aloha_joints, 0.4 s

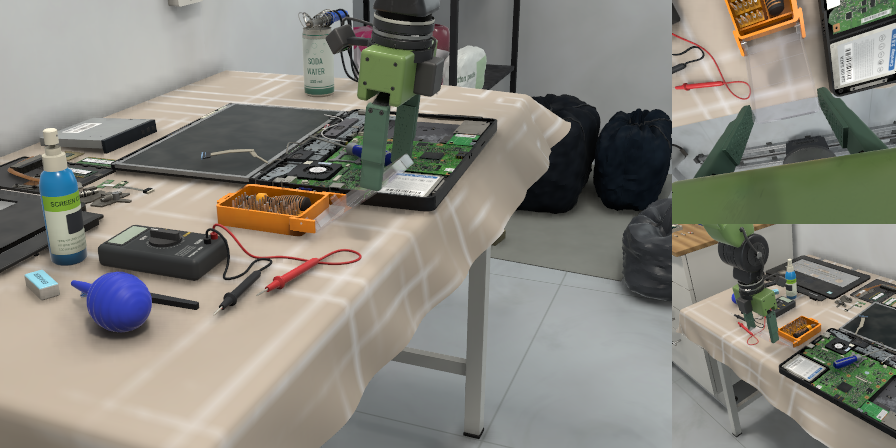R joints -1 46 109 0 18 1, 854 15 80, 12 0 -99, 2 -100 0, 84. Torso joints 610. Base. Camera 512 881 386, 40 -84 -37, -91 -42 -3
[-0.020, 0.803, 1.901, -0.006, 0.317, 0.010, 0.81, 0.610, 0.000, 0.000, 0.000]

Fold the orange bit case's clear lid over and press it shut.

[-0.019, 0.859, 1.658, 0.005, 0.798, 0.000, 0.79, 0.610, 0.000, 0.000, 0.000]
